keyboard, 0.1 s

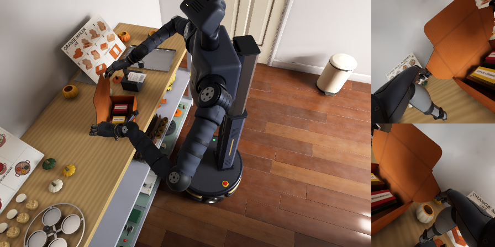R -440 965 1037, -39 91 -15, -85 -42 -33, 96, tips 15 -12 123, 19 105 124, 4 106 126, -13 107 121, -28 104 102. L -430 965 646, -40 91 13, 86 42 -27, 96, tips 15 12 123, 20 -105 124, 4 -107 125, -12 -107 122, -28 -104 102. Base. Camera 1951, -3 81 59, 100 3 0

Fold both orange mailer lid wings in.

R> d4 f1 s2 L> d4 w1 index 1 -1 0
